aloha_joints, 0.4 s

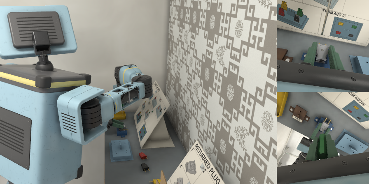R joints 105 10 -94 70 -86 88 -115, 534 -30 184, 0 0 -100, -9 -100 0, 18. L joints 29 8 -32 95 -140 42 -25, 520 -29 55, 59 -71 -38, -77 -63 -1, 29. Torso joints 499. Base. Camera -632 -897 812, 79 51 -35, 55 -84 1
[0.503, 0.132, -0.555, 1.666, -2.452, 0.727, -0.445, 0.26, 1.827, 0.172, -1.644, 1.216, -1.506, 1.527, -2.013, 0.16, 0.499, 0.000, 0.000, 0.000]

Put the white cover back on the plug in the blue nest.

[0.511, 0.143, -0.565, 1.655, -2.418, 0.720, -0.467, 0.00, 1.827, 0.173, -1.643, 1.216, -1.505, 1.527, -2.013, 0.00, 0.499, 0.000, 0.000, 0.000]
